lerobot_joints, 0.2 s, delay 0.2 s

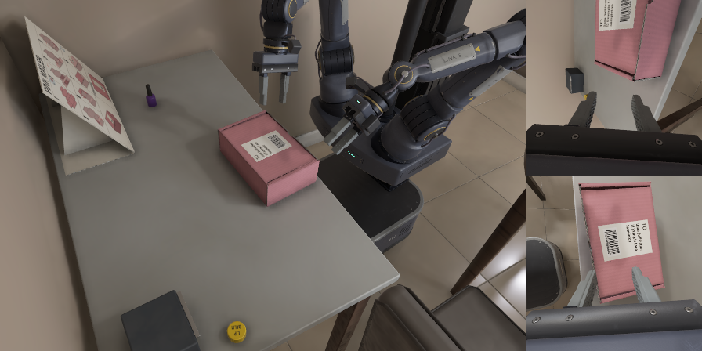R joints -55 25 -31 78 4 67 -64, 481 6 172, 26 30 -92, 97 -8 25, 50. L joints -9 -14 9 128 -63 27 -34, 435 204 140, 82 -1 -57, -57 0 -82, 50. Torso joints 265. Base. Camera 977 693 800, -38 -56 -74, -83 56 1
{"right_j1.pos": -54.8, "right_j2.pos": 24.7, "right_j3.pos": -30.8, "right_j4.pos": 78.5, "right_j5.pos": 4.1, "right_j6.pos": 67.3, "right_j7.pos": -63.6, "right_grip.pos": 46, "left_j1.pos": -8.9, "left_j2.pos": -14.1, "left_j3.pos": 9.2, "left_j4.pos": 128.1, "left_j5.pos": -63.1, "left_j6.pos": 27.5, "left_j7.pos": -33.7, "left_grip.pos": 46, "t1.pos": 265.0, "forward.pos": 0.0, "left.pos": 0.0, "turn_left.pos": 0.0}

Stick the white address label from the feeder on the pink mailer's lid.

{"right_j1.pos": -55.0, "right_j2.pos": 12.6, "right_j3.pos": -32.2, "right_j4.pos": 85.1, "right_j5.pos": -1.2, "right_j6.pos": 71.2, "right_j7.pos": -65.6, "right_grip.pos": 46, "left_j1.pos": -8.9, "left_j2.pos": -14.1, "left_j3.pos": 9.2, "left_j4.pos": 128.1, "left_j5.pos": -63.2, "left_j6.pos": 27.5, "left_j7.pos": -33.6, "left_grip.pos": 46, "t1.pos": 265.0, "forward.pos": -0.1, "left.pos": -0.1, "turn_left.pos": 0.0}
